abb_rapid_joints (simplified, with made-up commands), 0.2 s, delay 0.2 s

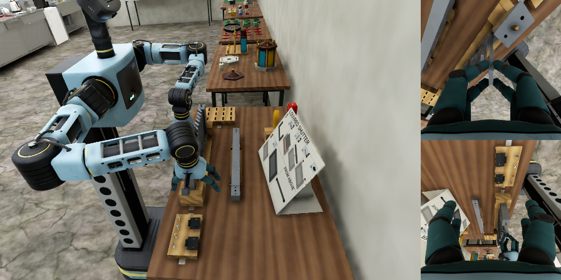R joints 121 90 -120 110 -73 84 20, 398 -364 340, 0 31 -95, -100 1 0, 112, tips 19 -66 131, 19 66 131, -19 66 131, -19 -66 131. L joints 88 6 -102 108 87 -82 142, 305 -48 256, -4 6 -100, -76 -65 -1, 3, tips 19 10 131, 19 -9 132, -19 -9 130, -19 10 131. Torso joints 801. Base. Camera 528 -900 892, -11 80 -59, 99 8 -8
T_ROB_R: MoveAbsJ [120.7,89.7,-120.5,110.1,-72.8,83.7,20.1], v10, fine, tool0;
T_ROB_R: g_MoveTo 111.7;
T_ROB_R: Set_thumb [18.6,-65.9,131.1];
T_ROB_R: Set_index [18.6,65.7,131.2];
T_ROB_R: Set_middle [-18.6,65.7,131.2];
T_ROB_R: Set_ring [-18.6,-65.7,131.2];
T_ROB_L: MoveAbsJ [88.3,6.4,-101.6,107.8,87.3,-82.1,142.1], v10, fine, tool0;
T_ROB_L: g_MoveTo 2.7;
T_ROB_L: Set_thumb [18.9,10.1,131.1];
T_ROB_L: Set_index [18.6,-8.7,131.6];
T_ROB_L: Set_middle [-18.6,-9.2,130.3];
T_ROB_L: Set_ring [-18.6,9.5,130.9];
Set_torso [801.1];
Set_base [0.0,0.0,0.0];

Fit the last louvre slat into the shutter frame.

T_ROB_R: MoveAbsJ [120.8,89.7,-120.4,110.1,-72.8,83.8,20.1], v10, fine, tool0;
T_ROB_L: MoveAbsJ [88.0,6.7,-103.0,108.5,86.0,-80.5,141.0], v30, fine, tool0;
T_ROB_L: g_MoveTo 0.0;
T_ROB_L: Set_thumb [18.9,0.9,127.6];
T_ROB_L: Set_index [18.6,7.5,124.3];
T_ROB_L: Set_middle [-18.6,2.9,125.1];
T_ROB_L: Set_ring [-18.6,-2.8,125.7];
Set_base [-0.1,0.0,0.0];
